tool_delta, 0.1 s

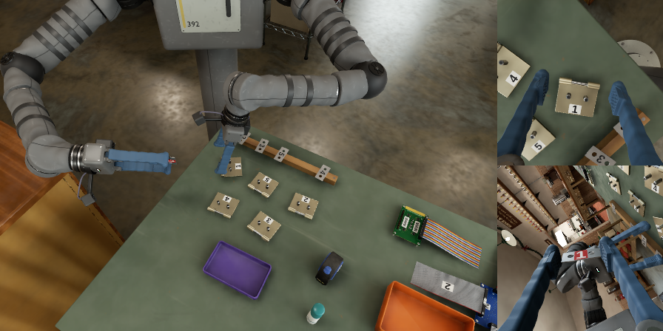R -201 621 449, 99 14 2, -14 93 34, 54. L -83 762 577, -29 96 -3, -9 1 100, 84. Camera 826, 0 81 58, 100 0 0

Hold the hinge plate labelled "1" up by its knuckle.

R500500500500501498494 L499502504499502500500
